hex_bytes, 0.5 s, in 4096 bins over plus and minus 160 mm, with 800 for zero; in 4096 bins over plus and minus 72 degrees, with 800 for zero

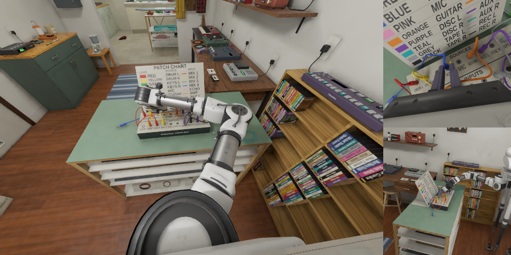R -169 476 568, 9 79 60, 99 -1 -14, 13. Base. Camera 1356, 0 75 66, 100 0 0

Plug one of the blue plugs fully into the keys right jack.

8117E1873800807801FFF800800800
